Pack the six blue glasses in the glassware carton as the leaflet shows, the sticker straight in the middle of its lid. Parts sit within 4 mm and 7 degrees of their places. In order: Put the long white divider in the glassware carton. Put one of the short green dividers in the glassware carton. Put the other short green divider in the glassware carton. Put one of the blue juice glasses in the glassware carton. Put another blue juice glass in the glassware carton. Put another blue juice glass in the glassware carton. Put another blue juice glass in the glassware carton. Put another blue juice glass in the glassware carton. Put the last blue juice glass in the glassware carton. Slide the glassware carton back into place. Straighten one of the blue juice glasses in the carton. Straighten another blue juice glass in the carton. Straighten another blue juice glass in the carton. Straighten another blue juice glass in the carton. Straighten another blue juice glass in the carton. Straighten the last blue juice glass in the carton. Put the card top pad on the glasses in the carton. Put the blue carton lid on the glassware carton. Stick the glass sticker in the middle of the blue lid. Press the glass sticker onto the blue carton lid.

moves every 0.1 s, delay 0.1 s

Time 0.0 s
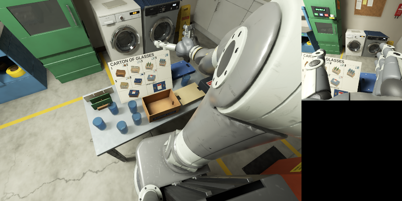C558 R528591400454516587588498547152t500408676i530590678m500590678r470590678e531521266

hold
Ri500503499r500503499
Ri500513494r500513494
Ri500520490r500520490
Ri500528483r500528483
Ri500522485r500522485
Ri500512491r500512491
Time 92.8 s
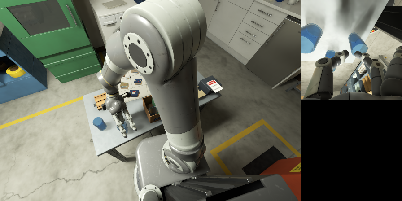C558 R453665317496595469568480429016t500479676i530625657m500519678r470624657e505527291

R500510501
R500504501
hold
hold
Rt500506500m500495500
hold
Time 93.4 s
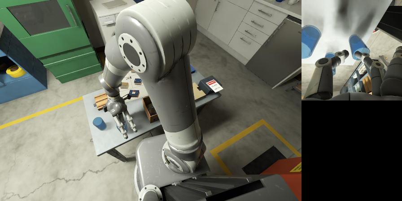C558 R453669317496595469568480429016t500479676i530625657m500519678r470624657e502529293

Rt500506500m500495500
Rt500506500m500495500
Rt500506500m500495500
Rt500506500m500494500
Rt500502499m500498499
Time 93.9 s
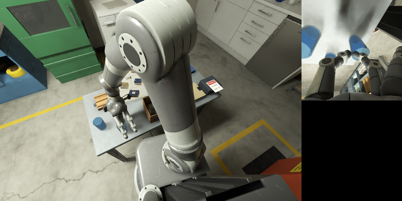C558 R453669317496595469568480429001t500488676i530625657m500512679r470624657e502529293

Rt500508496i500498502m500487494r500497503
R500499500t500514493i500494505m500477488r500493506
R500496500t500518490i500491507m500471484
R500490500i500492507r500492506
R500484500t500518491i500492506r500492506
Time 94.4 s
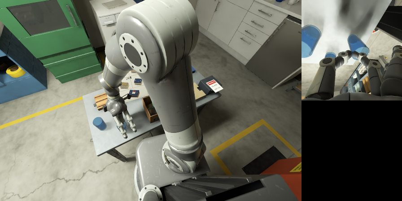C558 R453668317496595469568480429000t500490675i530617663m500510678r470618662e503528292

R501479501500498500500i500492506r500492506
R503473508500493500500i500492505r500492505
R506468515499488500500i500492505r500492505
R511462523499483499500i500494504r500492505
R517458528499479499500i500493504r500492505
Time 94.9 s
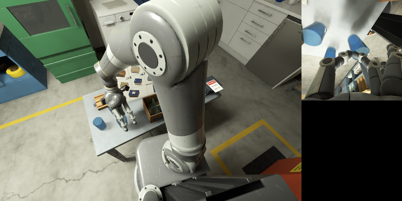C558 R455653321499595469577480439000t500490675i530606671m500510678r470606670e509526288

R525459530499477499500
R532464530499476498500i500498501
R540471528499476498500i500498501
R546480526500476498500
R551489524500476498500
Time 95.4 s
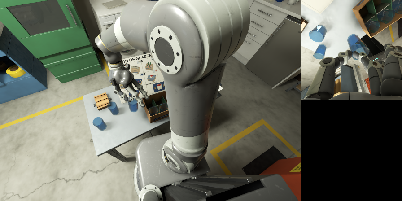C558 R472634337514595471595479477000t500490675i530601674m500510678r470600675e515524287

R554497522500476498500
R555502521500476498500
R555503521500476499500
R554506522500476498500
R552508523500477498500
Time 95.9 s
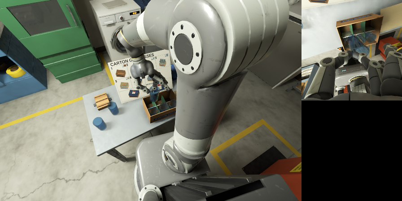C558 R501633349526595481595478521000t500490675i530600675m500510678r470600675e521523284

R547509523500478498500
R541510520501481499500
R531509516501485499500
R521506511501490499500
R510503506501495499500
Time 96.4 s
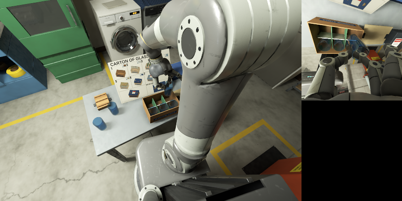C558 R523638360532594491582477552000t500490675i530600675m500510678r470600675e524522284

R503501502
hold
hold
R499508499
R499518498501499500500
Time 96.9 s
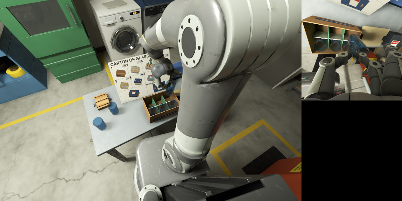C558 R525639361533594493581476554000t500490675i530600675m500510678r470600675e524522285

R500525499
R500529499
R500533500
R500534500
R500531500
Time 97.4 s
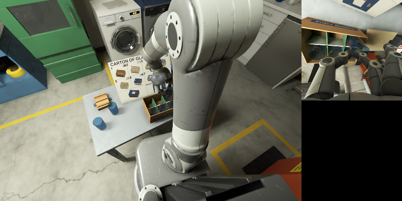C558 R525655361533594493580475554000t500490675i530600675m500510678r470600675e521524292

R500527499
R500519499
R500512500e492504507
R500509500
R500507500
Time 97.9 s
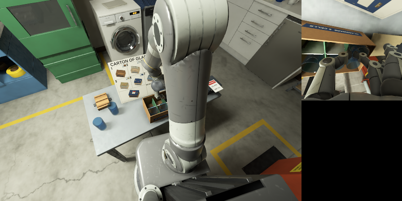C558 R525667361533594493580476554000t500490675i530600675m500510678r470600675e515528301

R501504500
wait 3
Rt500509496i500499500m500485493
Rt500499500i500499500m500499500
Rt500498500i500501500m500501500
Rt500497500i500501500m500502500
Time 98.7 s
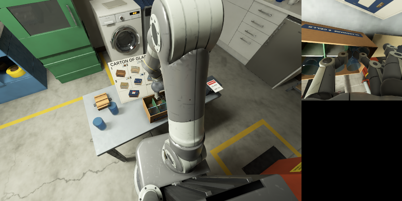C558 R525668361533594494580475554000t500490675i530598675m500511678r470600675e515528302

Rt500497500m500503500
Rt500494500i500507496m500505500r500507496
Rt500494500i500513492r500514491
Ri500514491m500502500r500519487
Ri500512491r500517488
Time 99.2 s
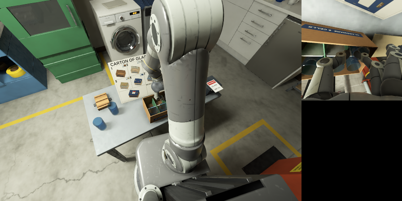C558 R525668361533594494580475554010t500483675i530608670m500517678r470608669e515528302

Ri500511492r500512491
R500499500498500502500i500510492r500507494
R501496500495500507500i500507494
R501489501495501508500i500504496
R501479501r500503497
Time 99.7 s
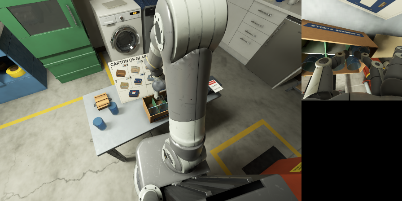C558 R525667360527596489582483555012t500481675i530623659m500517678r470622660e516528302

R499473500499499501500
R498470500r500504496
R490473504502493503500
R475479508505483507500r500504496
R465485507508477510500r500503497
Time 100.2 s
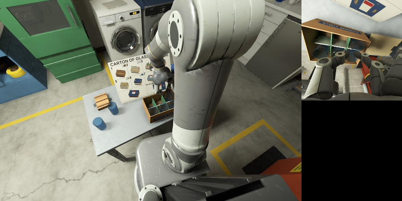C558 R521653362523597493578486562012t500481675i530624657m500517678r470622660e521525293

R461489503510475511500
R462491498512474511500
R461493494514475510500
R460495489514475508500r500503497
R459497485514474506500
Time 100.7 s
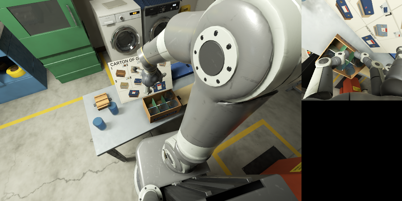C558 R500647362502598520543481588012t500481675i530624657m500517678r470621660e528521277

R456499482513473503500
R453501479512472498500r500503497
R451503478509473494500
R449505478504474490500
R449508480501474486500r500503497
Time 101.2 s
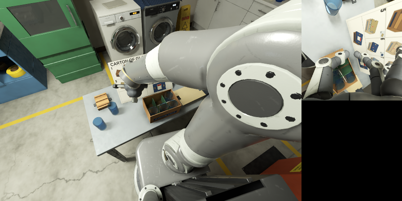C558 R474647352490592537494462592012t500481675i530624657m500517678r470619662e531521268

R449510483498475483500
R451511485496476483500r500503497
R453513487496477485500r500503497
R460513489497479488500
R470511492498483492500
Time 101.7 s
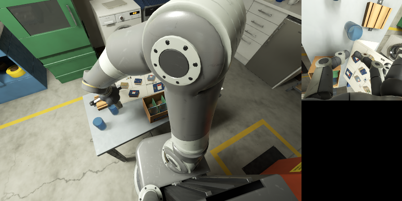C558 R448654343503595531443476579012t500481675i530624657m500517678r470616664e514524283

R482507495499490496500
R494502498500496499500r500506495
hold
R501500500
Rr500505496
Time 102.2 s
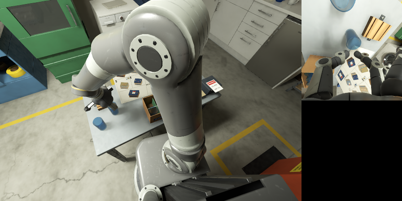C558 R441656341504595530432480571012t500481675i530624657m500517678r470618663e506526288

R501506498t500498501m500502500r500505496
R503517494r500505496
R503523493t500498500m500502500r500504496
R502521495
R501517498
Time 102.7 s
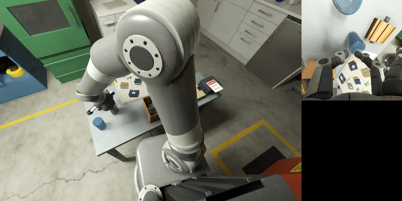C558 R442663339504595530432480571015t500480676i530624657m500518678r470623659e504527290

R500514499
R500511499
hold
hold
hold
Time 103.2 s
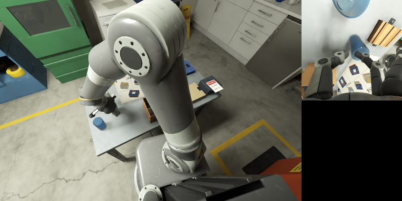C558 R442669339504595530432480571016t500479676i530624657m500519678r470624657e500529292

hold
Rt500504500m500494500
hold
Rt500504500
Rt500504500m500494499
Rt500504500m500494499
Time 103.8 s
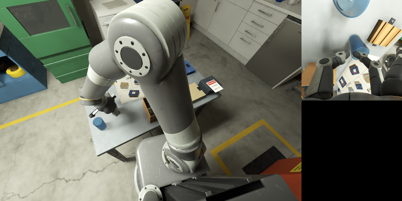C558 R442669339504595530432480571007t500483676i530624657m500513678r470624657e500529292

Rt500504500m500495500
Rt500504500m500501500
Rt500502499m500496498
Rt500508496i500496504m500484492r500495504
Rt500514493i500493506m500474486r500493506
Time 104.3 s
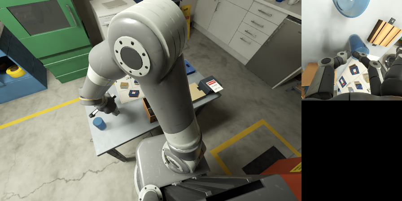C558 R442669339504595530432480571000t500487676i530624657m500510678r470624657e500529292

Rt500517492i500493506m500473485r500492506
Ri500492506r500492506
R500497500i500492506m500474486r500492506
R500493500i500492506r500492505
R500487500i500492505r500492505
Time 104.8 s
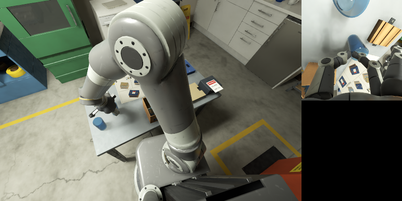C558 R442668339504595530432480571000t500488675i530613666m500508677r470613666e500529292

R500480501i500492505r500492505
R503472505500506500500i500492505r500492505
R507465512501517500500i500492505r500492504
R513461517501525500500i500493504r500491504
R518458519500529500500
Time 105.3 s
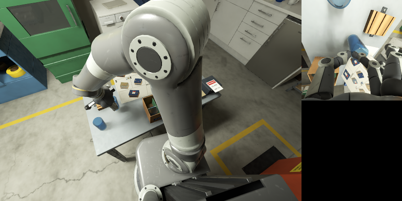C558 R444654342509595530445480581000t500488675i530601674m500508677r470600673e506526288

R525459519501531500500
R531462517501532500500
R538469514501532499500
R545478509501531499500
R550488505501531499500
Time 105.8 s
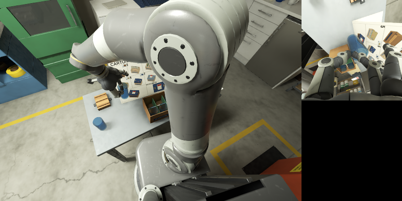C558 R461634351524595521500479598000t500488675i530598675m500508677r470596675e514524283

R553496502501532499500
R552502502501532499500
R552505503500531498500
R552507504500530498500
R551510506501530498500
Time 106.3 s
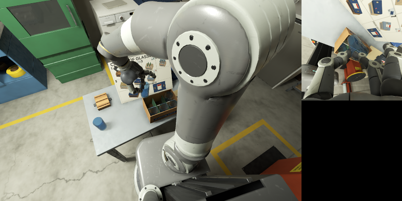C558 R490634352532594505555477581000t500488675i530598675m500508677r470595675e521522280

R544510507501527499500
R533509506500521499500
R520506504500513499500
R508503502
hold
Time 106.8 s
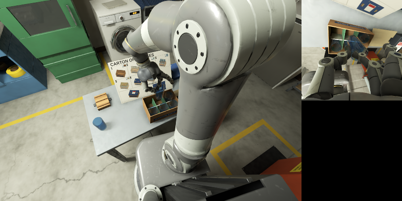C558 R508639354533594492581476554000t500488675i530598675m500508677r470595675e523522283

hold
R499508500501499499500
R499517500
R499525500
R500530500
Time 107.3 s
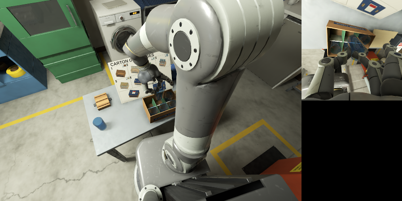C558 R508644355534594493580475554000t500488675i530598675m500508677r470595675e521523285

R501532500
R501533500
R500531499
R500527499
R500519499
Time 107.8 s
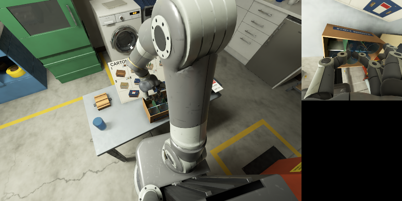C558 R508662354534594493580475554000t500488675i530598675m500508677r470595675e515526296

R500512500
R500509500
R500507500
R500504500
hold
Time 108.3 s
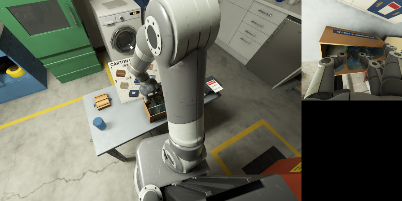C558 R508668354534594493580475554000t500488675i530599675m500508677r470595675e513528300

hold
Rt500512494i500499500m500480490r500499501
Rt500504498m500493497
Rt500499500i500500501m500501500r500500499
R500500500t500498500i500500501m500502500r500500499
Rt500497500i500499500m500503500
Rt500496500i500502499m500503500r500501500
Rt500496500i500502499m500504500r500503499
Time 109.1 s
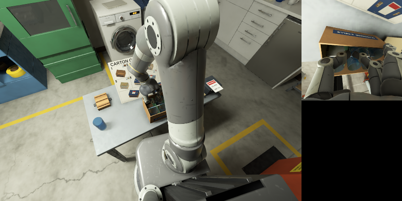C558 R508668354534594493580475554002t500485675i530599675m500511678r470595675e512528301

Rt500499500m500503500
Rt500499500i500509494m500503500r500511495
Ri500515490r500515492
R500500500499500501500t500499501i500516489r500520488
R501497501497500505500i500513491m500502501r500515490
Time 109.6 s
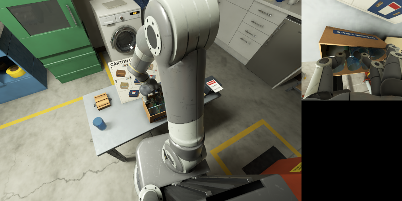C558 R508668354534594493580475554009t500483675i530608670m500515678r470605671e512528301

R501492501495500508500t500499501i500510492r500512491
R501484500496500506500m500501500r500507494
R500476500i500504496r500505496
R498471500499499501500
R494470501500496502500i500502498
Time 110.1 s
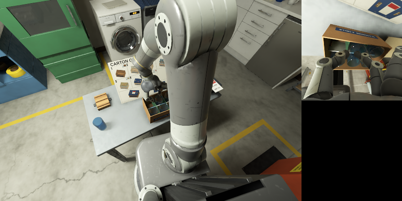C558 R508662354526596488582485555012t500481676i530623659m500516678r470623658e517526297

R481476502501488508500i500504496
R467483501502479513500
R462488497505476515500
R462490492508476516500i500503497
R464492487510475516500
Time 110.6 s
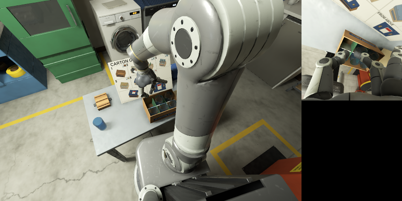C558 R495650355511599497565495576012t500481676i530622660m500517678r470625657e523523285

R464494483512475515500
R464496480512475513500
R465498477512474511500i500503497
R465500475511472509500
R465501474509471506500
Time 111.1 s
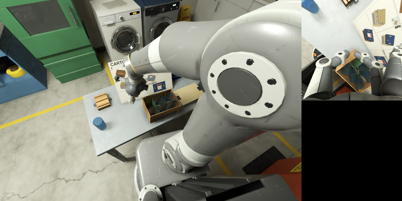C558 R475647346483597517524488596012t500481676i530621661m500517678r470624657e530521268

R464502474506471504500i500503497
R463503474503470502500
R462505475500469500500i500503497
R461507476498469500500i500503497
R461509477496470500500i500506494
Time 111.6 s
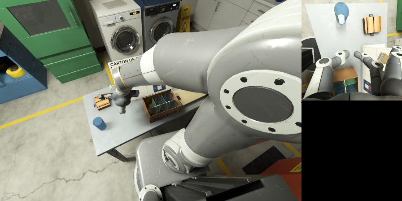C558 R454648332469594512470478593012t500481676i530618662m500517678r470624657e530521268

R461510478494470500500
R461512480494470502500
R462514481495472504500
R469513484497477504500
R477510489499483505500
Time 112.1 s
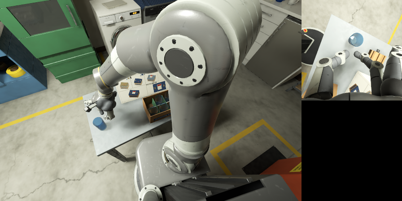C558 R433653319468594486424484563012t500481676i530619662m500517678r470624657e514523283

R488506494
R497502498500498502500
hold
hold
R501512497t500498500m500502500
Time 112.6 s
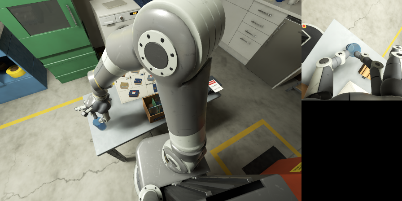C558 R427656316466592481416480551012t500481676i530619662m500517678r470624657e510525288

R502523494
R502524495t500498500m500502500
R501518497
R501514499
R501513500
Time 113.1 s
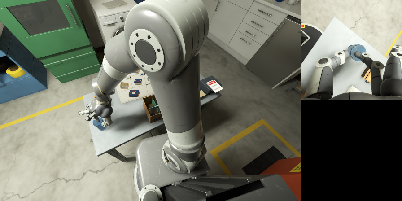C558 R428665314466592480416480551016t500479676i530619662m500519678r470624657e506527292

R500508501
hold
R500500500
hold
Rt500505500m500496500
Rt500506500
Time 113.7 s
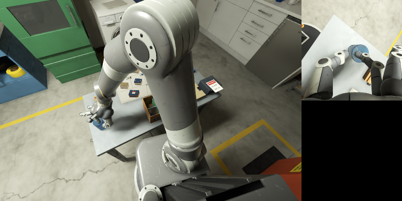C558 R428669314466592481416480551016t500479676i530619662m500519678r470624657e504529295

Rm500495500
Rt500506500m500495500
Rt500506500m500495500
Rt500506500m500495500
Rt500501500m500495500
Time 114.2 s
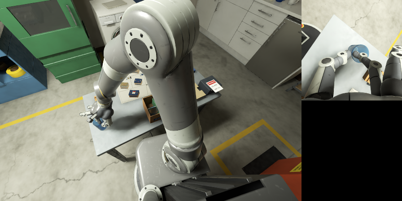C558 R428669314466592481416480551001t500487676i530619662m500512678r470624657e504529295

Rt500504498m500494498
R500499500t500511495i500502498m500484492r500497503
R500496500t500518491i500499501m500475486r500493506
R500491500t500519490i500495504m500473485r500491507
R501485500t500519491i500494504m500473485r500492506
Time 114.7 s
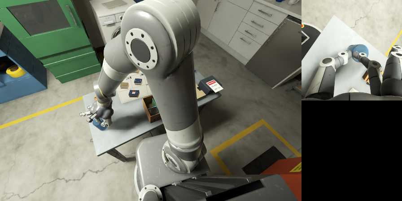C558 R428668314466592480416480551000t500489676i530617664m500510678r470620661e505528294

R501479501i500494505r500492506
R503473507500499500500i500494504r500492505
R508468514i500492505m500472485r500492505
R515462521500498501500r500492505
R521458524500497501500i500495503r500492505
